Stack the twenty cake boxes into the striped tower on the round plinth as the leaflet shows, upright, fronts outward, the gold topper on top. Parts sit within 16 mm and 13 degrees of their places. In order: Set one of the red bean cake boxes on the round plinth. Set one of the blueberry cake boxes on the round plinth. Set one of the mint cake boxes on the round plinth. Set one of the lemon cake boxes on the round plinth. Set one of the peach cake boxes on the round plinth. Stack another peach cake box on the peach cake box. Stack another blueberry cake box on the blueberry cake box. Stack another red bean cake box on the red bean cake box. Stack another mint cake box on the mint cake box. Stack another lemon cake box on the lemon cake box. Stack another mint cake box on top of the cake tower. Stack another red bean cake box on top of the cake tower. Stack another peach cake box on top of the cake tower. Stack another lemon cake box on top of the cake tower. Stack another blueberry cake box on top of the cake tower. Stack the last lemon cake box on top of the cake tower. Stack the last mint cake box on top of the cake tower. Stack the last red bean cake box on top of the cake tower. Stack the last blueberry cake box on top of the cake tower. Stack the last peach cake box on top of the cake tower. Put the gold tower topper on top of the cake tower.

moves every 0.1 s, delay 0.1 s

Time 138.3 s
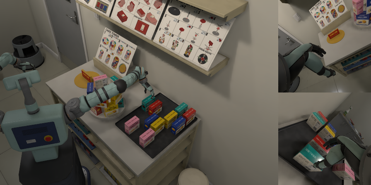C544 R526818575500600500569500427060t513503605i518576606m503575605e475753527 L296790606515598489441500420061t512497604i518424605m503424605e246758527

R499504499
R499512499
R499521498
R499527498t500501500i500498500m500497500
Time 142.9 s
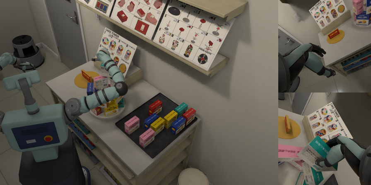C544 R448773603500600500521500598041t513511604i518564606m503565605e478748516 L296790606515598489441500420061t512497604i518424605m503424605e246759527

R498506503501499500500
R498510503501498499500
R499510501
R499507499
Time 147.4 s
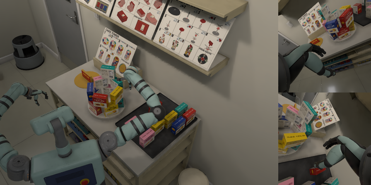C544 R497766542501600502506498600060t513503605i518576606m503576606e539747459 L346790523517598491452500412061t512497604i518424605m503424605e310759435

B442470513
B446473512
B449474510
B453476509
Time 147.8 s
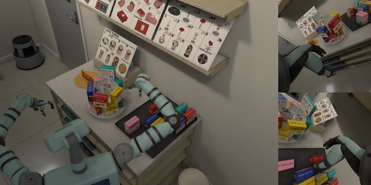C544 R512766526500600502502498600060t513503605i518576606m503576606e557746444 L362790501517598492455500411061t512497604i518424605m503424605e329759413

B458479509
B463481508
B468483507
B473486506
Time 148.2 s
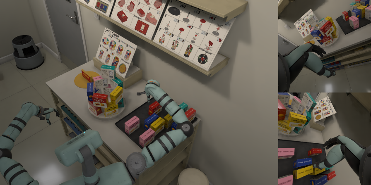C544 R524766515500600502500498600060t513503605i518576606m503576606e570746435 L375790486517598492457500410061t512497604i518424605m503424605e342759398

B480490504
B486493503
B492496502
hold
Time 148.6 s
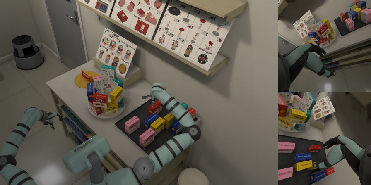C544 R529766510500600502498498600060t513503605i518576606m503576606e575746432 L380790479517598492459500409061t512497604i518424605m503424605e348759392

hold
hold
hold
hold
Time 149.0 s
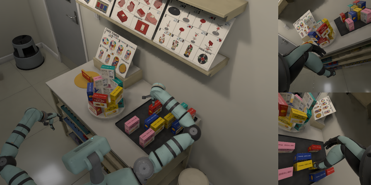C544 R528767510501600501498499600060t513503605i518576606m503576606e575747431 L380791480517598492459500409061t512497604i518424605m503424605e347759391

R507502500500498499500
R514509504500496497500
R525518510500492493500
R536525514501489491500
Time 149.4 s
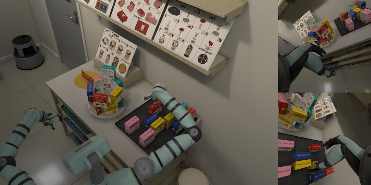C544 R533770511504600502493499600060t513503605i518576606m503576606e576748430 L380790479517598492459500409061t512497604i518424605m503424605e347759391

R545530516502487490500
R549533517503485488500
R550534518503485488500
R550534518504485488500
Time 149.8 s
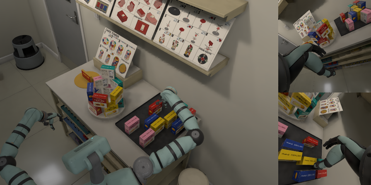C544 R551782519517598505475499597060t513503605i518576606m503576606e578750427 L380790479517598492459500409061t512497604i518424605m503424605e347759391

R549535518505485488500
R549535517505485489500
R549534517506485490500
R548533516507486490500
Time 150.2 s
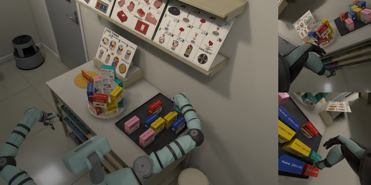C544 R576800529532593518451500587060t513503605i518576606m503576606e577752430 L380790479517598492459500409061t512497604i518424605m503424605e347759391

R544529515507488490500
R537523513506490492500
R526516510505492494500
R516510506504495496500
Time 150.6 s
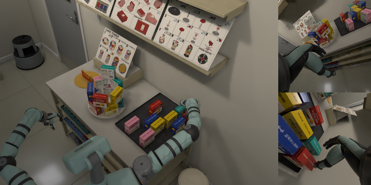C544 R594813536539586532436500577060t513503605i518576606m503576606e573756439 L380790480517598492459500409061t512497604i518424605m503424605e347759391

R512508503503496497500
R511506502502497498500
R509506501501498499500
R505503500501498499500
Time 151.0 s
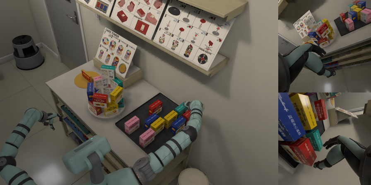C544 R600817539540584537432500573060t513503605i518576606m503576606e574764441 L380790479517598492459500409061t512497604i518424605m503424605e347759391

hold
hold
R499498498
hold
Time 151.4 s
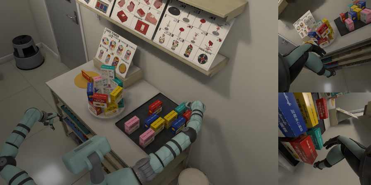C544 R601817539540583539431500572060t513503605i518576606m503576606e574765441 L380790479517598492459500409061t512497604i518424605m503424605e347759391

hold
R499502499
R498508499
R499517499500501500500e501516502
R499525499i500501500e499523502
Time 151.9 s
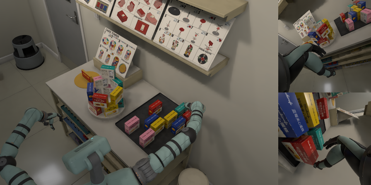C544 R601821539540583539431500572060t513503605i518576606m503576606e574768441 L380790479517598492459500409061t512497604i518424605m503424605e347759391

R499527499t500506500i500496500m500494500e499525505
R499523498t500511500i500490500m500489500
R499518498t500511500i500490500m500489500
R499509499t500504500i500491500m500495500
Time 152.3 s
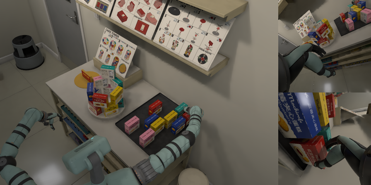C544 R601833539540583538431500573047t513510605i518570606m503569606e573777442 L380790479517598492459500409061t512497604i518424605m503424605e347759391

R499504498t500498500
Rt501506499i500497499m500497499
Rt502519497i499490498m500493498
R500499498t503530492i499484496m500490497
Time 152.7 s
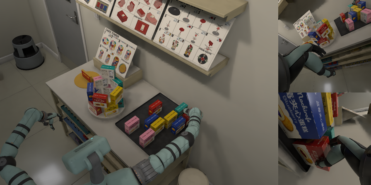C544 R600835540540583538431500573043t512511604i518566605m503566605e573778442 L380790479517598492459500409061t512497604i518424605m503424605e347759391

Rt503528493
R499497498i500482496m501488497
R499495498t503523495i500484497m501489498
R499484498t502520496i500486498m501490498e502498497
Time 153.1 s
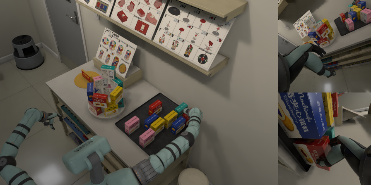C544 R600834540540583538431500573040t513513604i518565605m504565605e573777442 L380790480517598492458500409061t512497604i518424605m503424605e347759391

R500468498t501517497i500489499m500492499e504492496
R500452498t500514498i500491499m500494499e503483496
R499439498501500500500t500511498i500493499m500495499e502477495
R495432497t500509499i499495499e500470495
